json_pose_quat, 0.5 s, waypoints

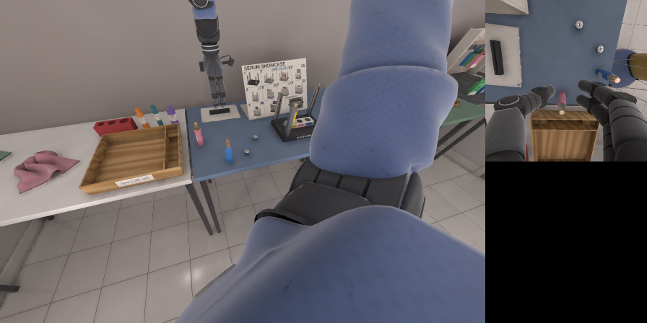R 655 -481 236, -4 1 -100, -86 51 4, 40, tips 0 -32 177, 15 30 178, -15 31 178. Base. Head -47 48. Camera 109 -65 593, 45 -48 -75, -73 -69 0
{"arm": {"position": [0.655, -0.481, 0.236], "rotation": [0.015, 0.494, -0.869, -0.016], "gripper": 0.040, "thumb": [0.000, -0.032, 0.177], "index": [0.015, 0.030, 0.178], "middle": [-0.015, 0.031, 0.178]}, "base": [0.000, 0.000, 0.000], "head": [-0.814, 0.843]}

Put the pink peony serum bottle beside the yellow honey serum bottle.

{"arm": {"position": [0.715, -0.390, 0.210], "rotation": [0.009, 0.495, -0.869, -0.014], "index": [0.015, 0.031, 0.178]}}
